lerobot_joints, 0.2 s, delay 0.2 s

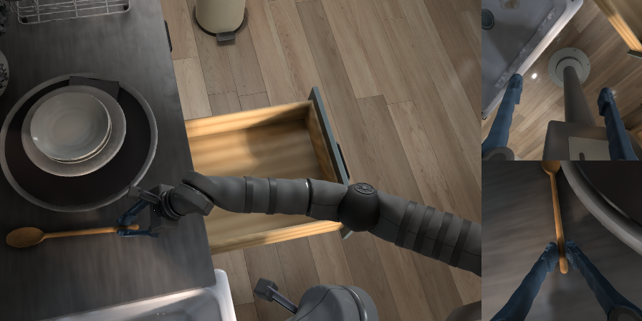R joints 69 -10 -62 40 -137 58 -25, 741 197 918, 43 53 -73, 78 -63 0, 10. L joints 104 39 -61 128 -113 144 -138, 308 144 1190, 0 0 -100, 0 -100 0, 124. Camera 379 309 2071, 23 -34 -91, -72 -69 7
{"right_j1.pos": 69.1, "right_j2.pos": -10.1, "right_j3.pos": -62.2, "right_j4.pos": 40.2, "right_j5.pos": -136.7, "right_j6.pos": 58.4, "right_j7.pos": -24.6, "right_grip.pos": 8, "left_j1.pos": 104.0, "left_j2.pos": 38.7, "left_j3.pos": -60.9, "left_j4.pos": 128.3, "left_j5.pos": -113.0, "left_j6.pos": 144.0, "left_j7.pos": -138.0, "left_grip.pos": 100}

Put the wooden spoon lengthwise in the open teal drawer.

{"right_j1.pos": 65.0, "right_j2.pos": 3.2, "right_j3.pos": -65.5, "right_j4.pos": 64.7, "right_j5.pos": -142.4, "right_j6.pos": 64.4, "right_j7.pos": -14.4, "right_grip.pos": 0, "left_j1.pos": 104.1, "left_j2.pos": 38.7, "left_j3.pos": -60.9, "left_j4.pos": 128.3, "left_j5.pos": -112.9, "left_j6.pos": 144.0, "left_j7.pos": -138.1, "left_grip.pos": 100}
